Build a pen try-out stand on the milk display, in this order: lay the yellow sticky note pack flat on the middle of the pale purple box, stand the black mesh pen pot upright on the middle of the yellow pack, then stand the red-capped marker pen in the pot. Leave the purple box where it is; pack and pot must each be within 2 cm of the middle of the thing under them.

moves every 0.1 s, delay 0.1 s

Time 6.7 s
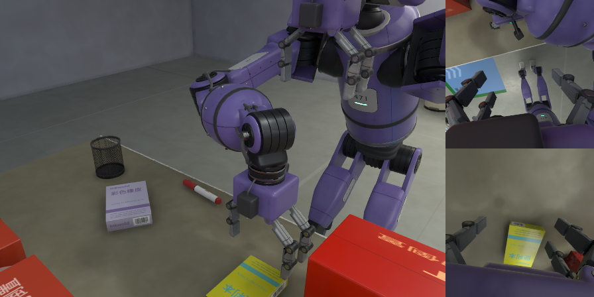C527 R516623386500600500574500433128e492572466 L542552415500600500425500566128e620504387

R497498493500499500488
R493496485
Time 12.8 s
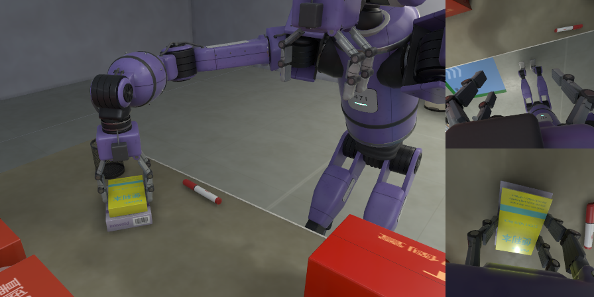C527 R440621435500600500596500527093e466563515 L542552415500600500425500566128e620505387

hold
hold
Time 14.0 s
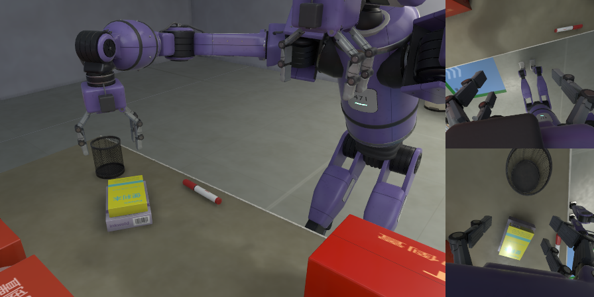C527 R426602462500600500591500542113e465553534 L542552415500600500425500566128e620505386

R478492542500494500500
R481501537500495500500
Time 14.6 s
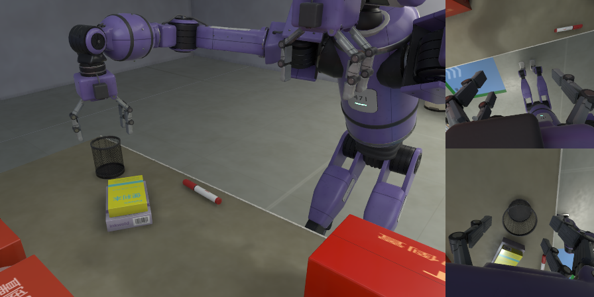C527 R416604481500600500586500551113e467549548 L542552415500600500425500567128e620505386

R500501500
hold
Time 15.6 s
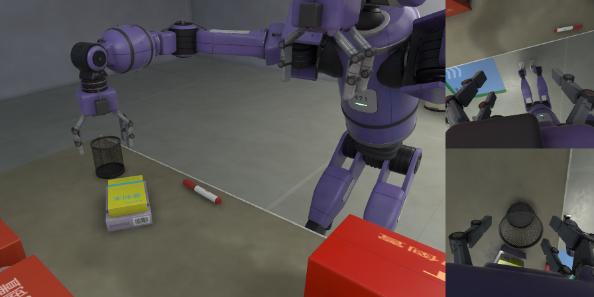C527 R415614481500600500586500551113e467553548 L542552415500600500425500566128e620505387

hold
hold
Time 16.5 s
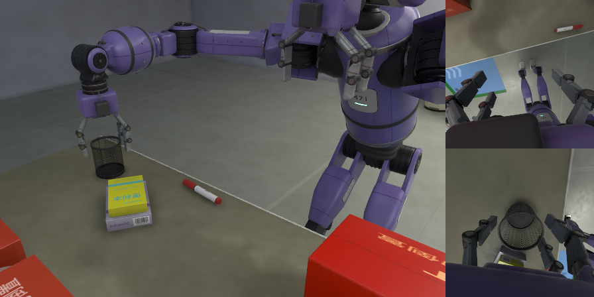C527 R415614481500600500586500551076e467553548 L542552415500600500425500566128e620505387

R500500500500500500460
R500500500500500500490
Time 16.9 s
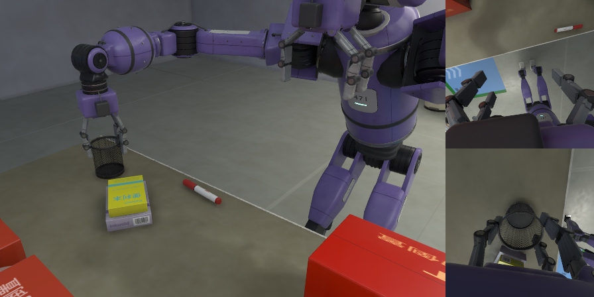C527 R415614481500600500586500551075e467553548 L542552415500600500425500566128e620505387

R500490500
R501480498
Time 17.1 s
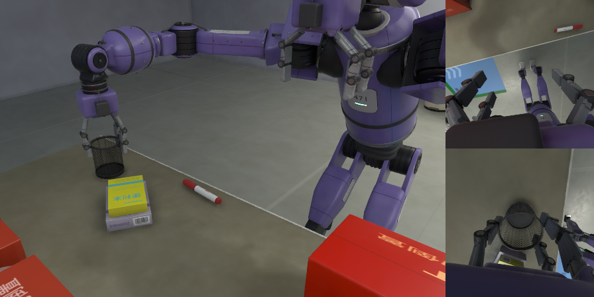C527 R415613481500600500586500551075e467553548 L542552415500600500425500566128e620505387

R504471493e498489493
R508467485e498488489
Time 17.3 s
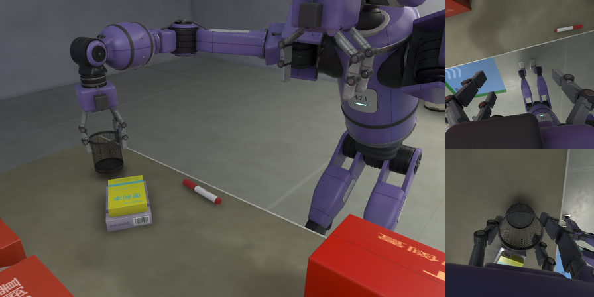C527 R416606480500600500586500551075e467550547 L542552415500600500425500566128e620505387

R514470473
R520478462
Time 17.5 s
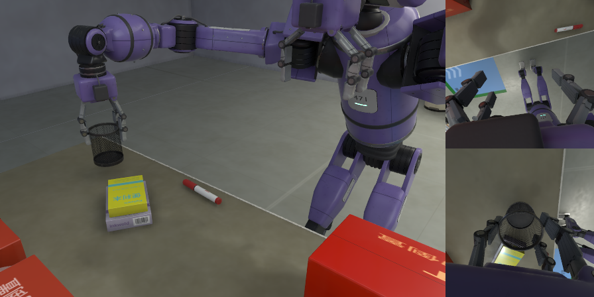C527 R418599474500600500586500551075e466549543 L542552415500600500425500566128e620505387

R523486456
R523490455
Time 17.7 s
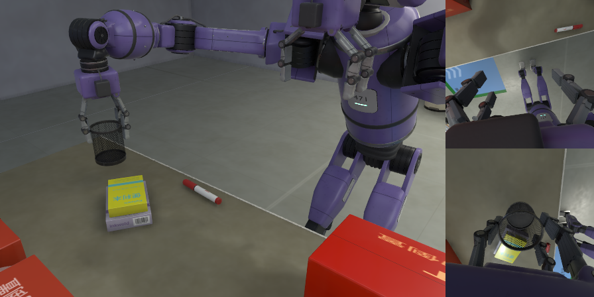C527 R424596465500600500586500551075e465549537 L542552415500600500425500567128e620505387

R524491455
R523492455
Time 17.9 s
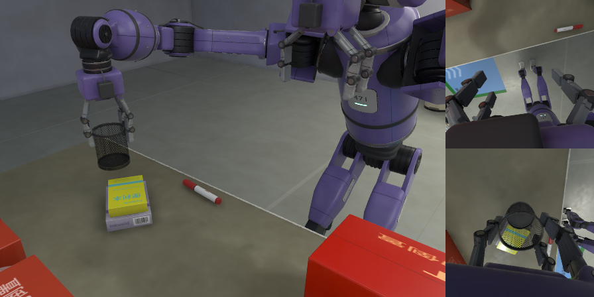C527 R428595457500600500586500551075e465550533 L542552415500600500425500567128e620505387

R523495456
R522500459e502501466
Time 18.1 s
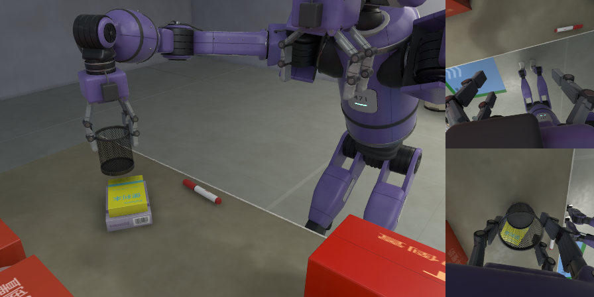C527 R434593445500600500586500551075e465551521 L542552415500600500425500566128e620505387

R516510469e503504478
R510517480e502507487
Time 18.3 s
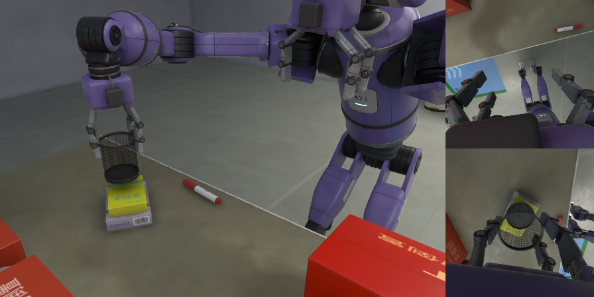C527 R438595437500600500586500551075e466552515 L542552415500600500425500566128e620505387

R505518492
R501514498
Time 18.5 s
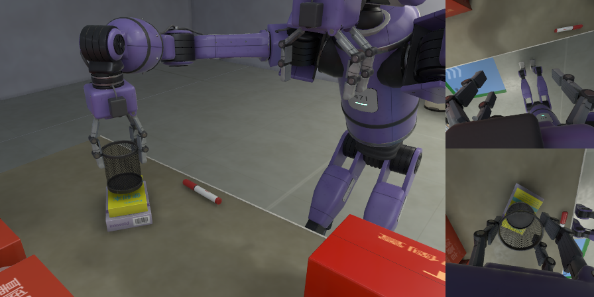C527 R439598435500600500586500551075e466553514 L542552415500600500425500567128e620504387

R500506500
hold
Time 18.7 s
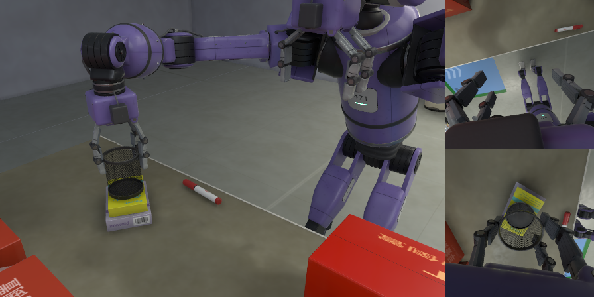C527 R439600435500600500586500551075e466554514 L542552415500600500425500566128e620504386

hold
hold
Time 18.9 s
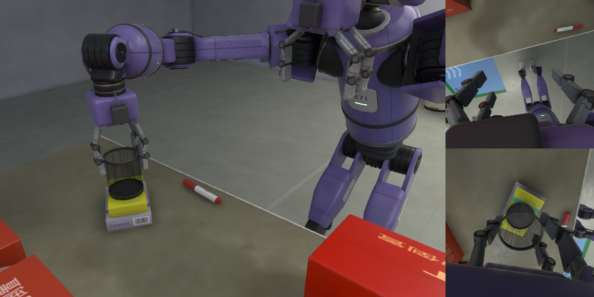C527 R439601435500600500586500551075e466554514 L542552415500600500425500566128e620504386

R499500500500500500528
hold
hold
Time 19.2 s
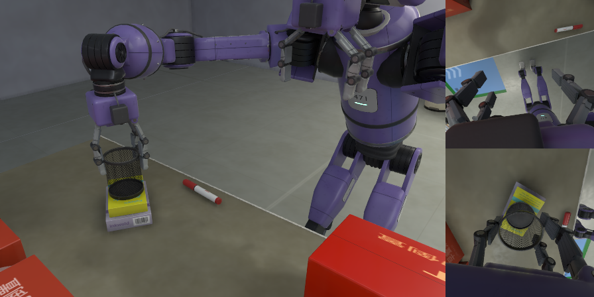C527 R439601435500600500586500551075e466554514 L542552415500600500425500566128e620504386

hold
hold
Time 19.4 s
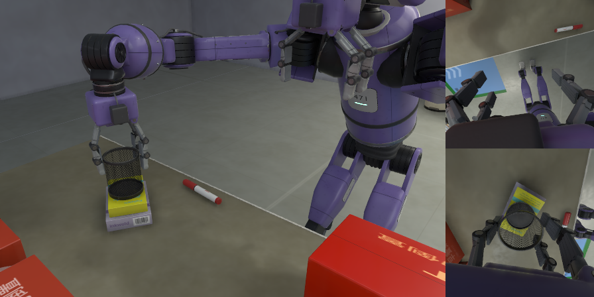C527 R439601435500600500586500551092e466554514 L542552415500600500425500566128e620504386

hold
R500498500
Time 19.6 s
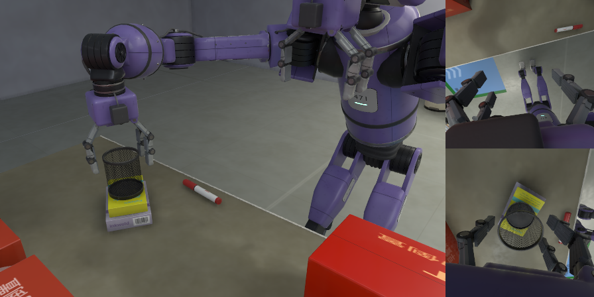C527 R439600435500600500586500551103e466554514 L542552415500600500425500566128e620504386

R501489501
R502478502
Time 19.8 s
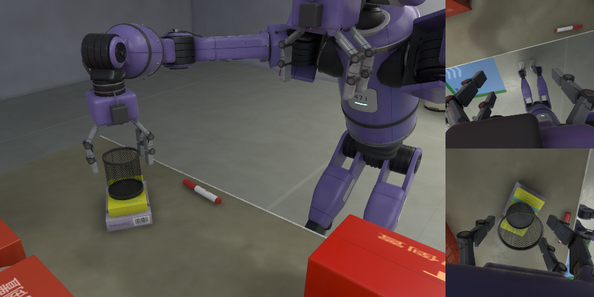C527 R439600435500600500586500551103e466554514 L542552415500600500425500567128e620504386

R509470506500498500500
R519467511500497500460e499484513
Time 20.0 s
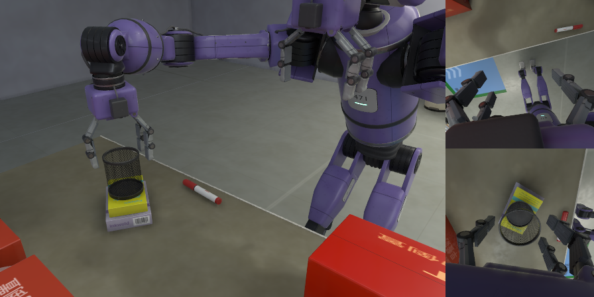C527 R440594436500600500586500552103e466551515 L542552415500600500425500567128e620504387

R530475519501496500460e498484522
R537485524501495500460e499483532
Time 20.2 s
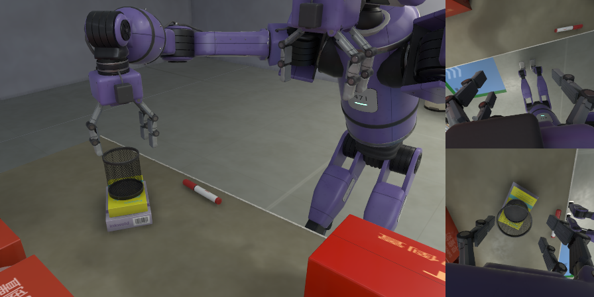C527 R444588438500600499585500553103e466549517 L542552415500600500425500566128e620504386

R541495527500495499500e499485536
R543499528500495498460e501489534
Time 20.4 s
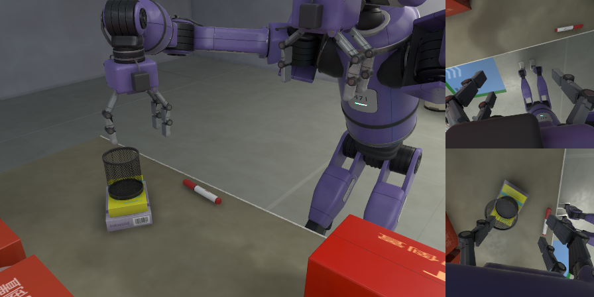C527 R452585443498600500583501556096e465545524 L542552415500600500425500566128e620504386

R543510528501495498465
R539514524500494499500
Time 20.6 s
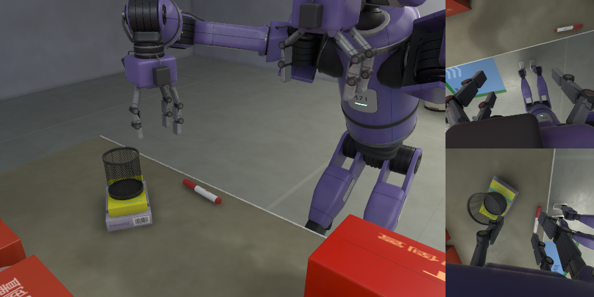C527 R463585451499600499580502560049e466543535 L542552415500600500425500567128e620505387

R531529520501494498500
R522540514501495498500
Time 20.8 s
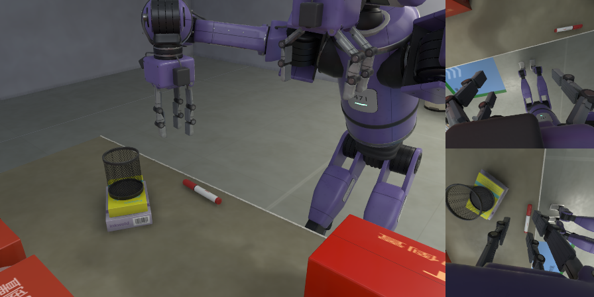C527 R471589456498600499577502564044e466543540 L542552415500600500425500567128e620505386

R512548508501495498500
R504549503500495499500
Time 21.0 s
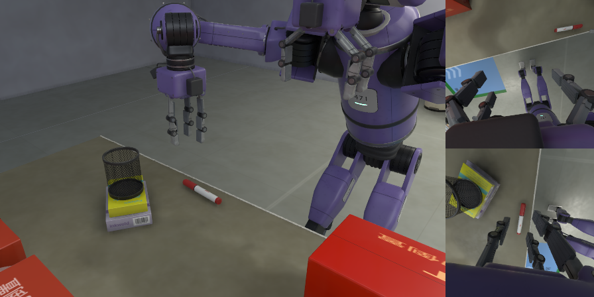C527 R476599459499600500575501567044e466547542 L542552415500600500425500567128e620505386

R501544501500496499500
R500537500500497500500
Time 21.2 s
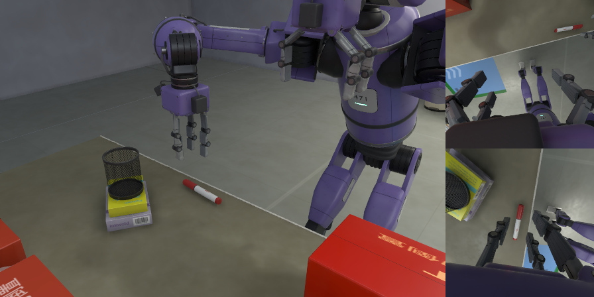C527 R476610459500600500572500569044e466550543 L542552415500600500425500566128e620505386

R500528500
R501519500
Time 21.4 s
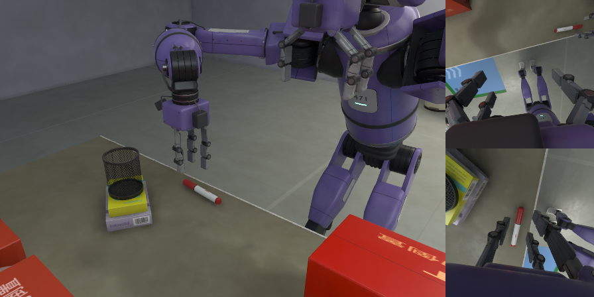C527 R476617459500600500571500571044e466553543 L542552415500600500425500566128e620505386

R500509500
R500503500
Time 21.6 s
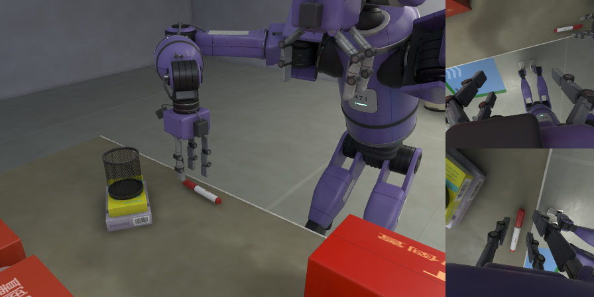C527 R476620459500600500571500571044e466554543 L542552415500600500425500566128e620505386

hold
hold
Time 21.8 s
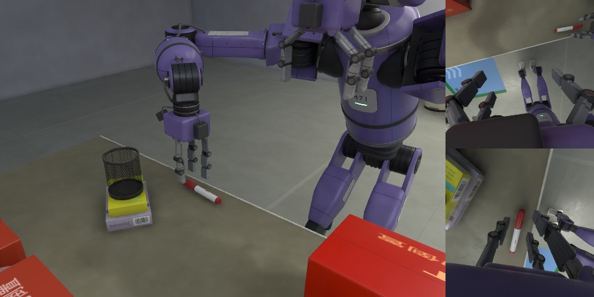C527 R476621459500600500571500571044e466554543 L542552415500600500425500566128e620505387

R499505500
R499511500
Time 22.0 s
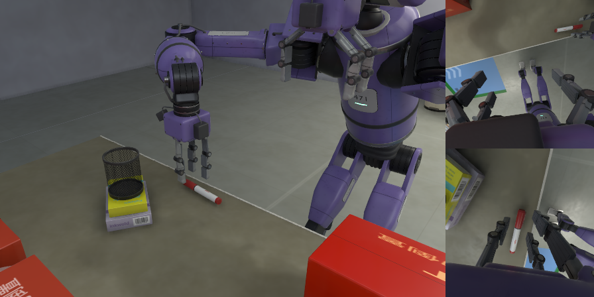C527 R476622459500600500571500571044e466555543 L542552415500600500425500566128e620505387

R500513500
R500513500
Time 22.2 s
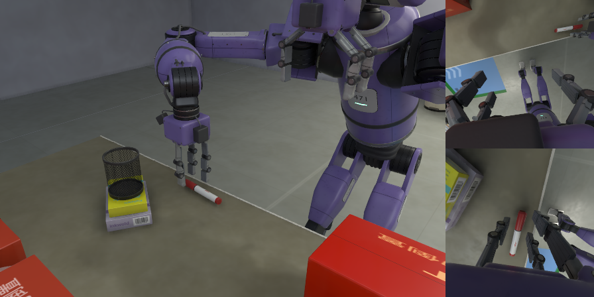C527 R476624459500600500571500571044e466555542 L542552415500600500425500566128e620505386

R500511500
R500507500
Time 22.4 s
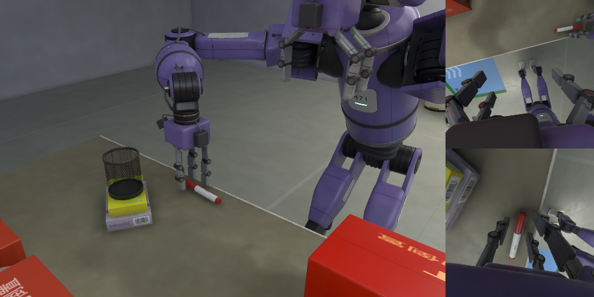C527 R476627459500600500571500571044e466556542 L542552415500600500425500566128e620505386

R500503500
hold
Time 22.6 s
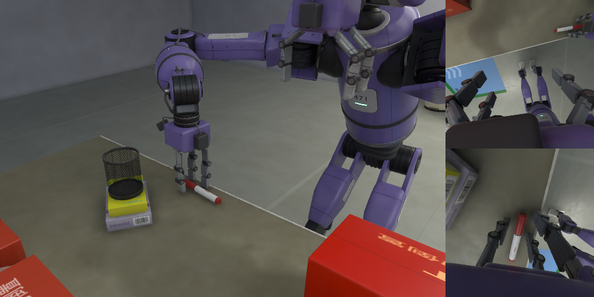C527 R476628459500600500571500571045e466557542 L542552415500600500425500566128e620505386

hold
R500500500500500500460
R500500500500500500460
R500500500500500500460
hold
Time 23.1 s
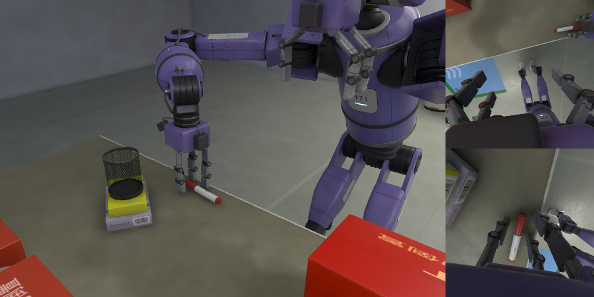C527 R476628459500600500571500571045e466557542 L542552415500600500425500566128e620505386

hold
R500500500500500500461
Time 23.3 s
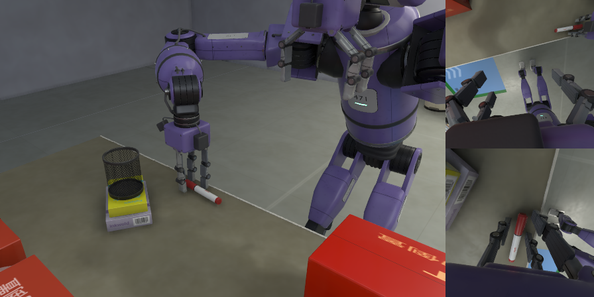C527 R476628459500600500571500571024e466557542 L542552415500600500425500566128e620505386

hold
hold
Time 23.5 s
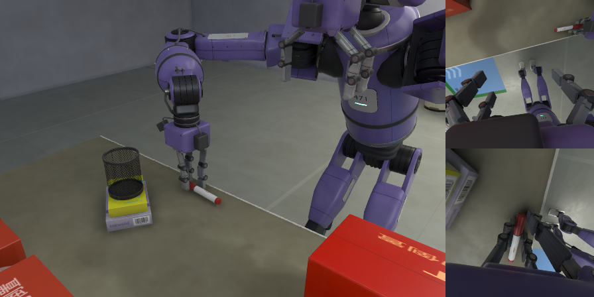C527 R476628459500600500571500571019e466557542 L542552415500600500425500566128e620505386

R500495500
R500485500501499500500
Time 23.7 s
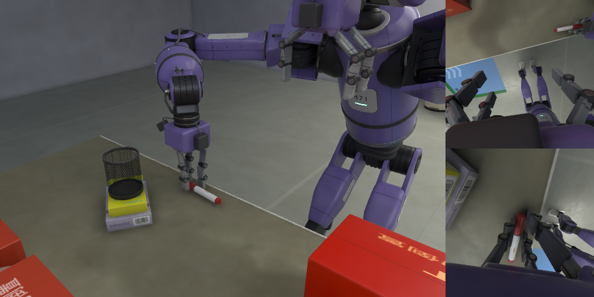C527 R476627459500600500571500571019e466557542 L542552415500600500425500566128e620505386

R499477499502495502500
R497475498504491505500
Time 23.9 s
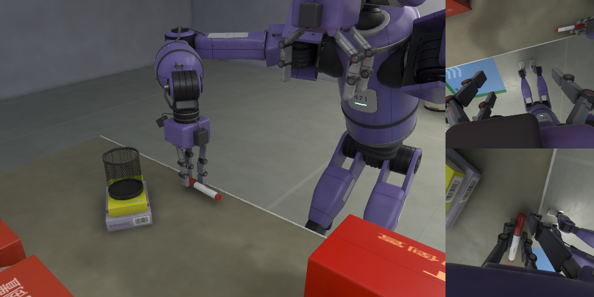C527 R475622459498600501568500573019e466555542 L542552415500600500425500566128e620505386

R496476497506487506500
R494478496506485507500
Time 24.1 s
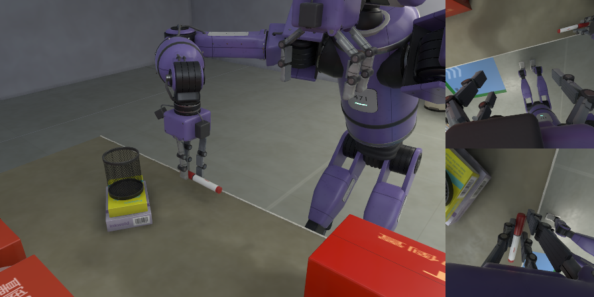C527 R475618458495600504563500577019e466555540 L542552415500600500425500566128e620505387

R492479495506485508500
R492480495506485509500
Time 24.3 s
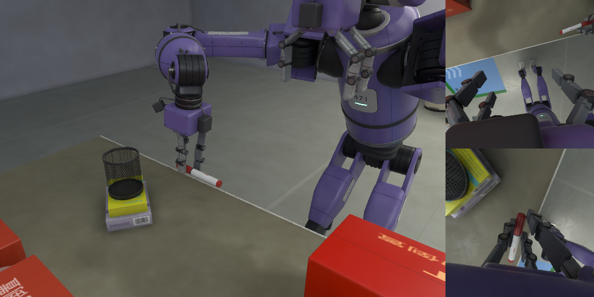C527 R473612457487599508551500586019e465553535 L542552415500600500425500566128e620505387

R491480494505485510500
R491481493504485509500
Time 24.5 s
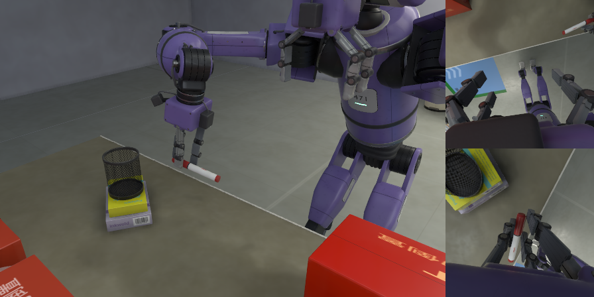C527 R471608456478597510541500591019e465552532 L542552415500600500425500566128e620505387

R491482493503484509500
R490482492503484510500e500490494
